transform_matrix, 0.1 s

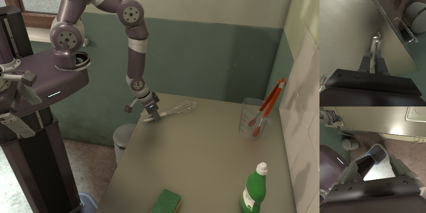R 293 -37 345, -6 35 -93, 81 -53 -25, 94. L 182 462 16, 11 37 -92, -96 28 0, 18. Camera 927 -135 789, -61 51 -60, 64 77 0
right matrix: 0.588 0.807 -0.057 0.293 0.767 -0.534 0.355 -0.037 0.256 -0.252 -0.933 0.345; gripper: 0.094
left matrix: -0.263 -0.959 0.109 0.182 -0.886 0.285 0.365 0.462 -0.381 0.000 -0.925 0.016; gripper: 0.018

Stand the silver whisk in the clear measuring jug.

right matrix: 0.588 0.807 -0.056 0.293 0.767 -0.534 0.355 -0.036 0.256 -0.252 -0.933 0.345
left matrix: -0.235 -0.963 0.132 0.182 -0.897 0.267 0.352 0.464 -0.374 -0.035 -0.927 0.039; gripper: 0.000
